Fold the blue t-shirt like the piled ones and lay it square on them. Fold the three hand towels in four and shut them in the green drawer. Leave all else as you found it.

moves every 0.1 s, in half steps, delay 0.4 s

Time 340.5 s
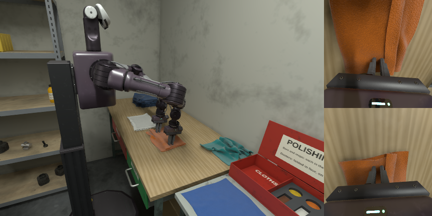C520 R519655489490599496411489456011e515552428 L497655531490599495411489455011e451548569

R493500497 L490500497
R493502497501500498507 L490502497501500498507
R491502496 L489502495
R491500496501500498507 L491500496501500498507
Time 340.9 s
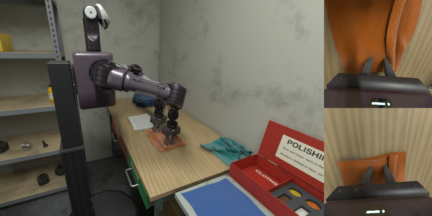C520 R517655488493600497411492455035e515552426 L495655530493600497411492455035e450548571

R489500495 L488500497
R489500495500500500507 L490500497500500500507
R489500495 L490502497500500500500
R491500496500500500503 L490500497501500498503
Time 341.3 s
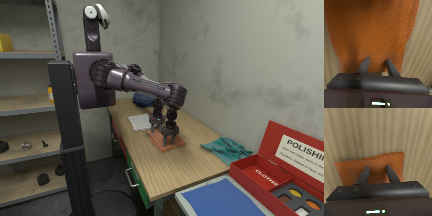C520 R516655488495600498411494455049e515552424 L494655530495600498411494455049e449548572

R493502497
L495502497
hold
hold
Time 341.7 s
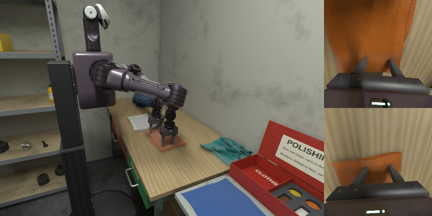C520 R514655487496600498411495455063e515552423 L493655529496600498411495455063e448548573

hold
R496498498500500500500 L496498500
R496492498501500498497 L496494500
R496486498499500497496 L498486499501500498500
R500480500499500497500 L500480500502500496497
R502474501502500496500 L501476503502500496500
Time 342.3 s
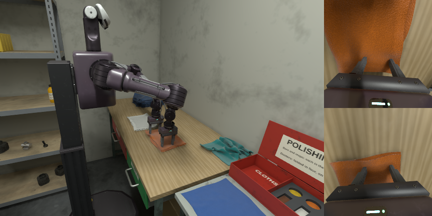C520 R514655487496600498411496456066e515552422 L492655529496600498411496455065e448548573

R502472501502500496500 L501472503500500496500
R503472499502500496500e504480500 L502470501
R504470500501498498500e504480500 L504470500501498498500e504480500
R513468500501496498500 L513470502
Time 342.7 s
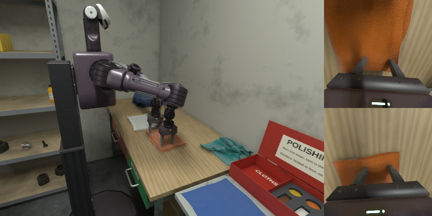C520 R514653486497600498410497456062e515551421 L492653529498600499411497455066e447546574

R521468501500496500497 L517468502500498500497
R530468501500496500500 L526466501500496500500
R537466502500496500500 L532466502500496500500
R544464501500496500500 L538466505500496500500
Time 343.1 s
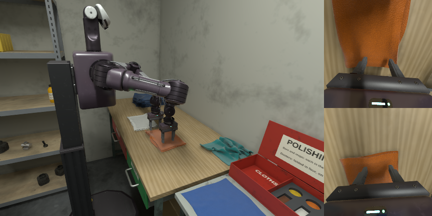C520 R515646487500600500411500455062e516547420 L493646529500600499411500455063e446543576

R550464502500496500495 L540464504500496500497
R552464503 L541464502500496500500
R547468503500498500500e504472520 L543466503
R537476502e505468522 L532476502500498500500
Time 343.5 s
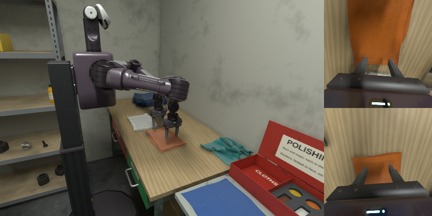C520 R521640487500600500412500452061e517543419 L499639530500600499412500453060e448539574

R524482501499498497500e503476517 L520484501e517482479
R509490500 L508490502
R502494501
R497498501500500500500
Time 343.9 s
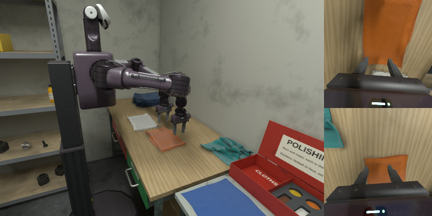C520 R533632488499600500413499450056e517538420 L508632531500600499413499450057e452536570

hold
hold
R496500498
hold
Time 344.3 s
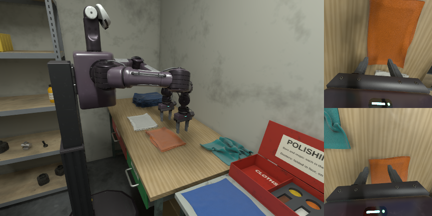C520 R537630488500600499414500449056e517535422 L511630531500600499413499450057e454533568

L496500503
hold
R497498501
hold
hold
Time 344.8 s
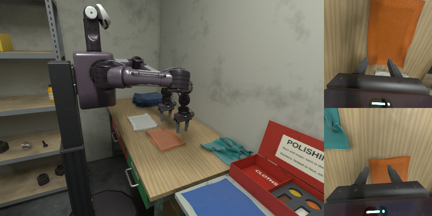C520 R537630488500600500414500449056e517535422 L511630531500600499413499450057e453533568

B502497498
B508489493
L499498497 B516477485
B524465477
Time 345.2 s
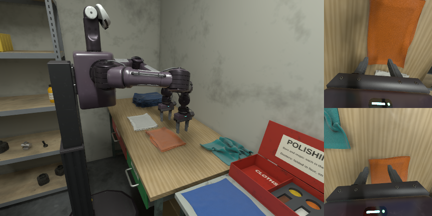C520 R537630488500600500414500449056e517535422 L511630531500600499413499450057e453533569

B529456472
B532452469
B532452469
L490496503501498498500 B530456471
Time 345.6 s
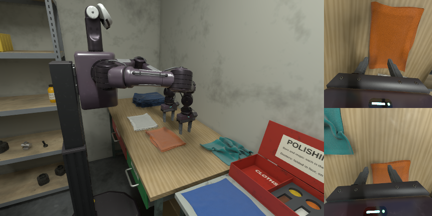C520 R546629478501600499412500453056e525535412 L522630522500600499411500453057e467533560

B524463476
B518474482
B510486490
hold
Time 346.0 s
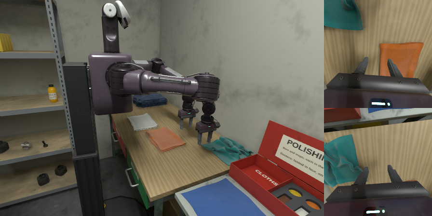C520 R567631453500600500408500461056e537535393 L548630499499600500408499461057e490533546

hold
hold
hold
hold
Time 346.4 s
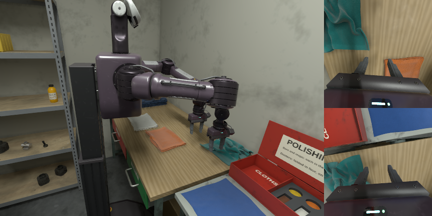C520 R577630439500600500406500465056e546535378 L559630486500600500406500465057e507533535

hold
hold
hold
hold
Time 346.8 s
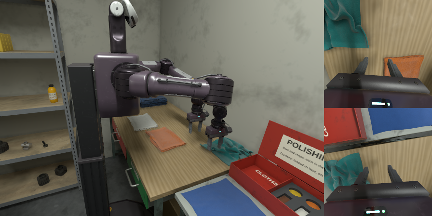C520 R575630441500600499406500465056e546535379 L558630488500600499407500464057e507533534

hold
R505502504 L504502501
R517504507500498500500e507494527 L514504502500498500500
R530508513500494500500e507490540 L524508503500496500500
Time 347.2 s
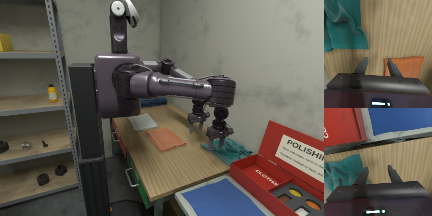C520 R576630440500600500406500465056e546535378 L558630487500600500406500465057e508533534

R543512518500494500500e508498552 L532512503500496500500
R550516521500492500500e506508560 L538518505500494500500
R552518521501492498500 L540520505501494498500
R549522518501492498500 L538520505501494498500
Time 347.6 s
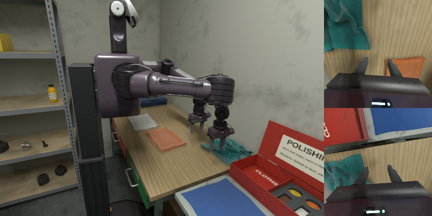C520 R579631442500600500407500464056e546534381 L561631488500600500407500463057e508533533

R545522517500492500497 L534520504501494498497
R539522515500490500500 L530522503500492500500
R531522515501490498500 L526524503500492500500
R526524512501492498500 L518526503501494498500
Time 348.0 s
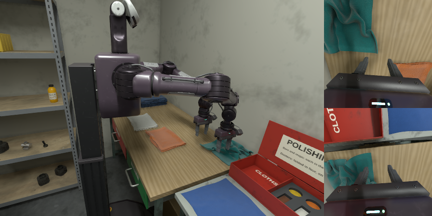C520 R590635446500600500409500458056e547535391 L570635489500600500408500460057e511536526

R521526508501494498500 L514524502501496498500
R515528506500496500500 L510526503500496500500
R512528503500496500500 L508528502500496500500
R507528504 L506530502501496498500
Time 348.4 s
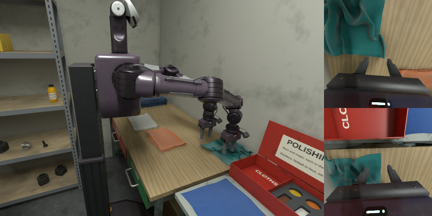C520 R599641450500600500412500452053e546540404 L577641489500600500411500455054e513541517

R502526501501498498500 L502528501501496498500
R498522501 L496524501
R495518496 L494520500
R490516497e491516508 L491516502
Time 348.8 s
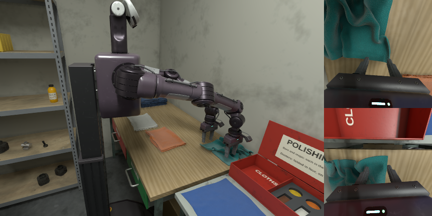C520 R604647451499600500414500449053e543547416 L580647490500600500412500452054e513547508

R491512495e498508501 L490512499
R491508495e498508501 L490508499
L489504501
R492498498
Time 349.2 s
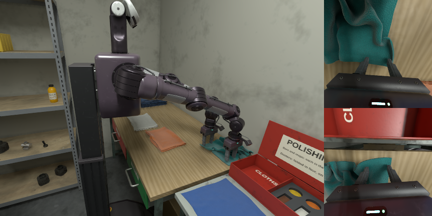C520 R605653452500600500414500448053e537555424 L581653490500600500413500451054e512552501

hold
hold
hold
hold
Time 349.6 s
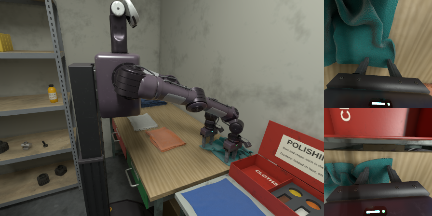C520 R604655452500600500414500448053e537556424 L581655489500600500413500451054e512555498

hold
R491498495 L489498501
R487500494 L486500498
R487502496 L484502498
R488500497 L487502501
R488500497 L489502501
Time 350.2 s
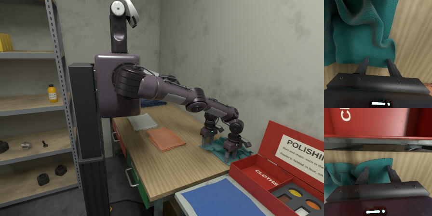C520 R604655452500600500414500448053e537556424 L581655489500600500413500451054e512555498

R491502495 L489504501
R491502495
R490502497
R490504497
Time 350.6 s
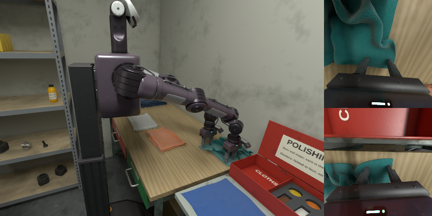C520 R604656452500600500414500448053e537556423 L580656489500600500413500451054e512555500

L489504501
R490504497
hold
hold
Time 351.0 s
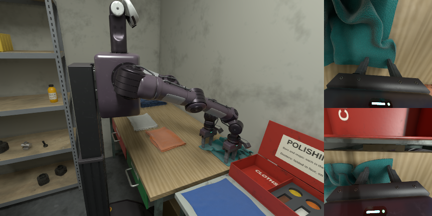C520 R604656452500600500414500448053e537556424 L580656489500600500413500451053e512555499

hold
R490506497500498500494 L489506501500500500494
hold
R491504495 L489504501
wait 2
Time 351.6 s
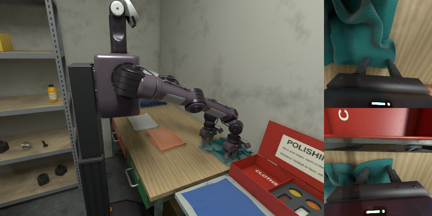C520 R604656452500600500414500448053e537557424 L580656489500600500413500451053e511555499

hold
R490506497498500499496 L494506500500500500496
hold
R490504497 L492504500
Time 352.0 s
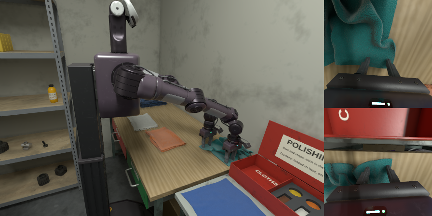C520 R604656451500600500415500448047e537557424 L579656489500600500413500451048e512555500

hold
R490506497500500500495 L492504500500500500495
L492504500
hold
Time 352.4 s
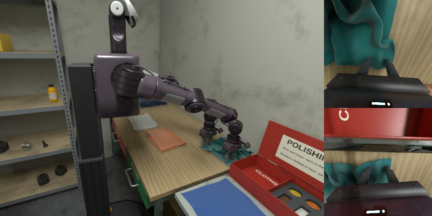C520 R604656451501600500415500448043e537557424 L580656489500600500413500451044e511556498

hold
R490504497501500502496 L492506500500500500495
hold
R490506497500500500500 L491504502
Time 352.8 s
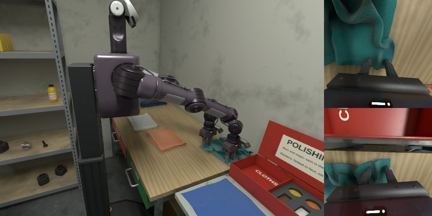C520 R604656451501600500415501448039e537556424 L579656489500600500413500450039e511555499

hold
R490506497500500500494 L491504502500500500496
hold
hold
